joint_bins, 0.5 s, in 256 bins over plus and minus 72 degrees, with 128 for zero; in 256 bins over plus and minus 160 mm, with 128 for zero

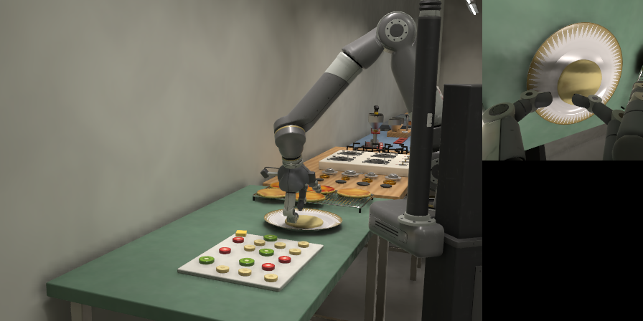R joints -46 16 16 125 -48 57 112, 337 305 53, 26 -23 -94, 71 -62 34, 32, tips 0 -30 158, 30 124 158, 0 26 160, -30 125 156. Torso joints 666. Base. Camera -1219 970 510, 94 -29 -17, -29 -96 1

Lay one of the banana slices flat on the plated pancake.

130 125 129 129 131 128 121 61 128 127 128 128 128 129 128 130 128 128 128 128 128 128 128 128
